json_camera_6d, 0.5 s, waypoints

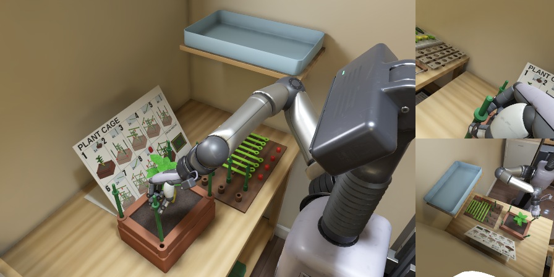R -121 166 750, -24 94 25, -88 -32 35, 1, tips 13 29 104, 13 49 105, 6 37 61, -9 31 54. Base. Camera 1657, 1 -76 -65
{"arm": {"position": [-0.121, 0.166, 0.750], "rotation": [-0.407, 0.141, -0.902, -0.882, -0.316, 0.349], "gripper": 0.001, "thumb": [0.013, 0.029, 0.104], "index": [0.013, 0.049, 0.105], "middle": [0.006, 0.037, 0.061], "ring": [-0.009, 0.031, 0.054]}, "base": [0.000, 0.000, 0.000]}

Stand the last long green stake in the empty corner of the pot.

{"arm": {"position": [-0.121, 0.183, 0.764], "rotation": [-0.409, 0.141, -0.901, -0.881, -0.318, 0.350], "gripper": 0.000, "thumb": [0.013, 0.034, 0.103], "index": [0.014, 0.044, 0.104], "middle": [0.006, 0.037, 0.061], "ring": [-0.009, 0.030, 0.054]}, "base": [0.000, 0.000, 0.000]}
